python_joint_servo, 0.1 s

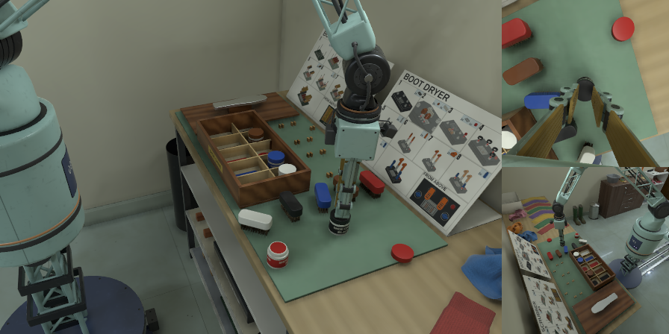R joints 30 52 98 0 30 1, 734 -400 892, 0 0 -100, -51 -86 0, 29. Torso joints 222. Base. Camera 229 -1028 1525, 32 76 -56, 92 -39 0
arm.servo_j([0.515, 0.904, 1.719, -0.006, 0.521, 0.021])
arm.gripper.move(0.029)
torso.move(0.222)
base.move(0.000, 0.000, 0.000)

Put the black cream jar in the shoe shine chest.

arm.gripper.move(0.062)
